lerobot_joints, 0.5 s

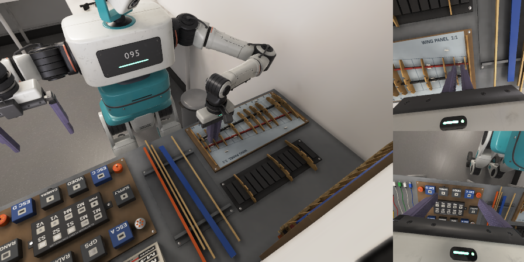R joints 115 79 -77 131 -59 114 -120, 270 -316 1051, 0 0 -100, 0 100 0, 128. L joints 69 50 -71 124 -100 99 73, 368 191 856, 0 0 -100, 4 -100 0, 13. Torso joints 316. Base. Camera 799 -117 1535, -56 30 -77, 47 88 1
{"right_j1.pos": 115.5, "right_j2.pos": 78.7, "right_j3.pos": -76.8, "right_j4.pos": 131.4, "right_j5.pos": -58.9, "right_j6.pos": 114.0, "right_j7.pos": -119.9, "right_grip.pos": 100, "left_j1.pos": 68.9, "left_j2.pos": 49.8, "left_j3.pos": -71.3, "left_j4.pos": 124.0, "left_j5.pos": -100.1, "left_j6.pos": 99.3, "left_j7.pos": 73.4, "left_grip.pos": 10, "t1.pos": 315.7, "forward.pos": 0.0, "left.pos": 0.0, "turn_left.pos": 0.0}

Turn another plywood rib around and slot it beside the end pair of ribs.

{"right_j1.pos": 115.5, "right_j2.pos": 78.7, "right_j3.pos": -76.8, "right_j4.pos": 131.4, "right_j5.pos": -58.9, "right_j6.pos": 114.0, "right_j7.pos": -119.9, "right_grip.pos": 100, "left_j1.pos": 69.7, "left_j2.pos": 59.0, "left_j3.pos": -68.2, "left_j4.pos": 105.9, "left_j5.pos": -98.9, "left_j6.pos": 96.7, "left_j7.pos": 46.6, "left_grip.pos": 10, "t1.pos": 315.7, "forward.pos": 0.1, "left.pos": 0.0, "turn_left.pos": 0.0}
